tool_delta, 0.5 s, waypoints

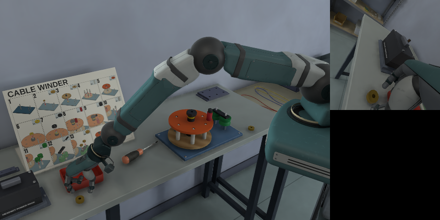R -247 738 764, 0 100 0, -100 0 -6, 25, tips 15 19 124, 15 74 126, 7 43 75. Base. Camera 787, 2 49 87, 100 -3 0

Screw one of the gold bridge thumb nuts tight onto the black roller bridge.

R503506521500500500501t499500501i500500500m500500500 B500500500
